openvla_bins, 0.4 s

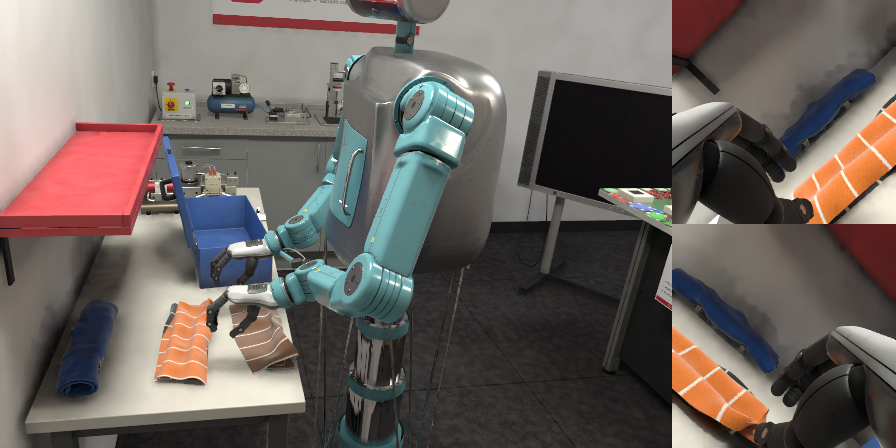R -268 143 1415, -51 83 22, -83 -41 -38, 28, tips 15 25 124, 21 68 125, 4 68 126. L -235 219 1230, -52 81 28, 85 45 27, 28, tips 15 -25 124, 21 -69 125, 4 -69 125. Base. Camera 768, 6 -93 -37

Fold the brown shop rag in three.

128 128 128 128 128 127 75 128 128 128 128 128 128 128 128 128 128 128 128 128 128 128 76 128 128 128 128 128 128 128 128 128 99 122 127
